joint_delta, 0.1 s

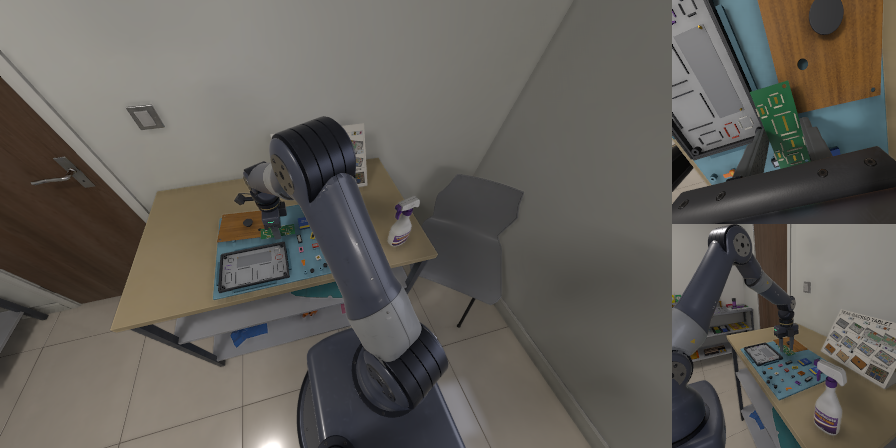R joints -24 47 75 0 58 -64, 530 207 55, 0 0 -100, 100 -4 0, 43. Torso joints 429. Base. Camera 15 135 675, 61 -16 -77, -25 -97 0

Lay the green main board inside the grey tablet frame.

R451491524508485536494 B500500500
